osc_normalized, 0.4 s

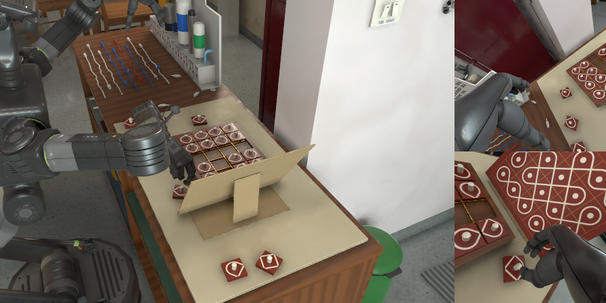R 437 -226 83, 1 0 -100, 50 -86 1, 24, tips 15 27 124, 24 66 125, 6 66 125, -10 41 66, -21 39 60. L 468 186 415, 0 0 -100, -100 0 0, 96, tips 15 12 123, 21 -106 124, 4 -106 125, -13 -107 122, -28 -104 102. Base. Camera 163 -1155 926, 33 72 -61, 91 -41 1

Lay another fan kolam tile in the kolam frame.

[-0.025, -0.002, -0.012, -0.003, 0.006, -0.005, 0.51, 0.000, 0.000, 0.000, 0.000, 0.000, 0.000, 0.000, 0.000, 0.000, 0.000, 0.000, 0.000, 0.000, 0.000, 0.000, 0.003, 0.000, -0.001, 0.000, 0.000, 0.000, -1.00, 0.000, 0.000, 0.000, 0.000, 0.000, 0.000, 0.000, 0.000, 0.000, 0.000, 0.000, 0.000, 0.000, 0.000, 0.000, 0.000, 0.000, 0.000]
